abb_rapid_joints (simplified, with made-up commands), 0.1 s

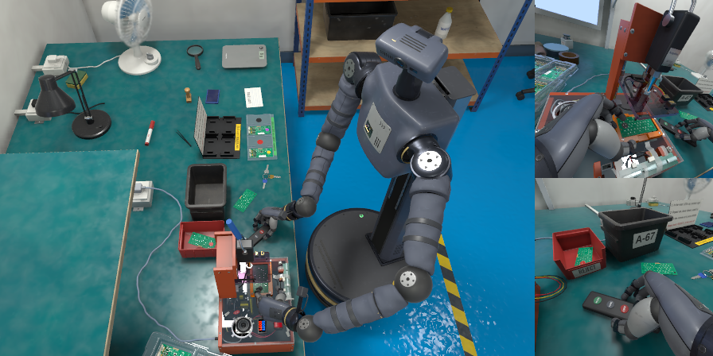R joints 16 -1 -54 83 -36 -85 130, 513 8 18, 50 25 -83, 45 -89 0, 24, tips 15 20 125, 15 71 126, 7 45 63, -11 43 55, -22 42 50. L joints 67 56 -100 65 -10 45 136, 571 279 139, -21 -76 -61, -96 28 -2, 24, tips 15 -20 125, 15 -74 125, 6 -44 74, -10 -40 66, -21 -39 59. Torso joints 738. Base. Camera 760 839 1542, -19 -56 -81, -95 32 0
T_ROB_R: MoveAbsJ [15.6,-1.3,-53.8,83.0,-36.1,-84.8,129.6], v10, fine, tool0;
T_ROB_R: g_MoveTo 23.6;
T_ROB_R: Set_thumb [15.4,19.5,124.6];
T_ROB_R: Set_index [15.1,71.3,125.5];
T_ROB_R: Set_middle [6.8,44.8,62.7];
T_ROB_R: Set_ring [-10.5,43.4,55.4];
T_ROB_R: Set_little [-22.1,41.8,50.4];
T_ROB_L: MoveAbsJ [66.8,56.4,-99.5,65.0,-10.0,45.5,136.5], v10, fine, tool0;
T_ROB_L: g_MoveTo 24.0;
T_ROB_L: Set_thumb [14.9,-20.1,124.5];
T_ROB_L: Set_index [15.2,-74.1,125.4];
T_ROB_L: Set_middle [6.1,-44.0,74.0];
T_ROB_L: Set_ring [-10.1,-40.1,66.3];
T_ROB_L: Set_little [-21.2,-39.2,59.4];
Set_torso [737.7];
Set_base [0.0,0.0,0.0];

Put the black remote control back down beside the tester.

T_ROB_R: MoveAbsJ [15.5,-1.3,-53.8,83.1,-36.1,-84.9,129.6], v10, fine, tool0;
T_ROB_R: g_MoveTo 29.1;
T_ROB_R: Set_thumb [15.4,15.5,124.6];
T_ROB_R: Set_index [15.2,76.3,125.6];
T_ROB_R: Set_middle [6.8,44.4,65.2];
T_ROB_R: Set_ring [-10.6,42.6,57.4];
T_ROB_R: Set_little [-21.4,40.8,52.4];
T_ROB_L: MoveAbsJ [66.2,52.6,-99.6,64.3,-10.2,41.8,137.1], v300, fine, tool0;
T_ROB_L: g_MoveTo 24.5;
T_ROB_L: Set_thumb [14.6,-19.3,124.7];
T_ROB_L: Set_index [15.2,-73.5,125.0];
T_ROB_L: Set_middle [6.1,-44.4,74.2];
T_ROB_L: Set_ring [-9.8,-40.2,66.1];
T_ROB_L: Set_little [-20.4,-39.3,59.2];
Set_base [0.1,0.0,0.0];
